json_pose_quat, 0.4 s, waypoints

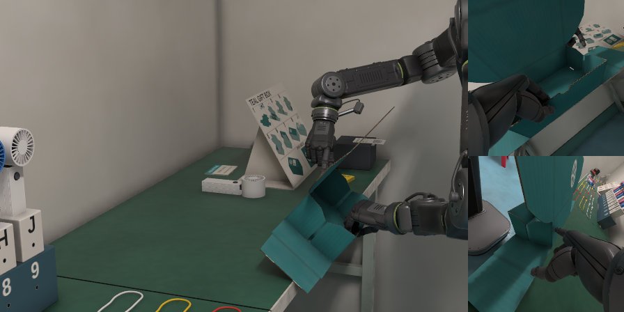R 444 -188 900, 0 -16 -99, -4 99 -16, 45, tips 19 18 105, 22 122 80, 4 30 61, -8 28 56, -17 28 52. L 321 26 830, 50 -37 -78, -80 16 -58, 0, tips 14 -32 103, 17 -41 104, 4 -40 104, -10 -38 102, -24 -40 92. Base. Camera -2 1522 1369, 36 -90 -24, -93 -37 -1
{"right": {"position": [0.444, -0.188, 0.900], "rotation": [0.001, 0.021, -0.997, 0.078], "gripper": 0.045, "thumb": [0.019, 0.018, 0.105], "index": [0.022, 0.122, 0.080], "middle": [0.004, 0.030, 0.061], "ring": [-0.008, 0.028, 0.056], "little": [-0.017, 0.028, 0.052]}, "left": {"position": [0.321, 0.026, 0.830], "rotation": [0.093, -0.568, 0.755, -0.315], "gripper": 0.000, "thumb": [0.014, -0.032, 0.103], "index": [0.017, -0.041, 0.104], "middle": [0.004, -0.040, 0.104], "ring": [-0.010, -0.038, 0.102], "little": [-0.024, -0.040, 0.092]}, "base": [0.000, 0.000, 0.000]}

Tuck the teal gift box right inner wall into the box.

{"right": {"position": [0.457, -0.274, 0.907], "rotation": [0.002, 0.021, -0.997, 0.078], "thumb": [0.019, 0.019, 0.105], "index": [0.023, 0.122, 0.080], "middle": [0.004, 0.029, 0.061], "ring": [-0.008, 0.027, 0.057], "little": [-0.016, 0.028, 0.053]}, "left": {"position": [0.321, 0.026, 0.829], "rotation": [0.092, -0.569, 0.754, -0.314], "thumb": [0.017, -0.066, 0.082], "index": [0.016, -0.024, 0.093], "middle": [0.004, -0.028, 0.096], "ring": [-0.009, -0.034, 0.099]}}
